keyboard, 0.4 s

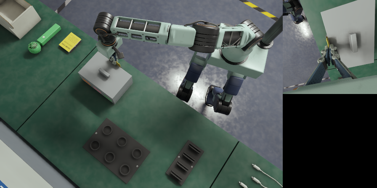R -130 959 488, 1 100 0, -62 1 -79, 1. Base. Camera 1083, 0 95 31, 100 0 0

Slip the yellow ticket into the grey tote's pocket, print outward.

> z10
